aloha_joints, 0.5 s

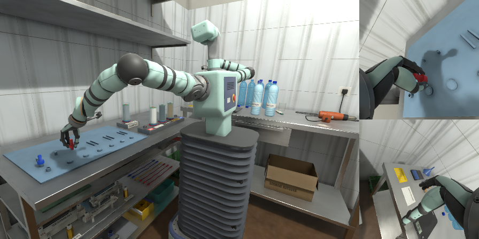R joints 110 139 -80 135 -140 119 -145, 270 -504 314, 0 -1 -100, 50 -87 1, 81, tips 13 -10 103, 18 89 104, 3 90 105. L joints 44 106 -68 99 78 -32 59, 442 569 77, 0 0 -100, -93 -37 0, 16, tips 13 -24 104, 20 -52 105, 6 -53 105. Torso joints 253. Base. Camera -304 924 393, 49 -83 -26, -86 -52 3
[0.768, 1.842, -1.181, 1.721, 1.360, -0.566, 1.033, 0.19, 0.013, -0.024, 0.104, 0.020, -0.052, 0.105, 0.006, -0.053, 0.105, 1.913, 2.422, -1.400, 2.359, -2.444, 2.069, -2.533, 1.00, 0.013, -0.010, 0.103, 0.018, 0.089, 0.104, 0.003, 0.090, 0.105, 0.253, 0.000, 0.000, 0.000]

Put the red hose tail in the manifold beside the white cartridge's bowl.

[0.820, 1.770, -1.086, 2.015, 1.178, -0.823, 1.340, 0.01, 0.014, -0.040, 0.099, 0.019, -0.045, 0.103, 0.005, -0.047, 0.103, 1.914, 2.422, -1.400, 2.359, -2.444, 2.069, -2.534, 1.00, 0.013, -0.010, 0.103, 0.018, 0.089, 0.104, 0.003, 0.090, 0.105, 0.253, 0.000, 0.000, 0.000]
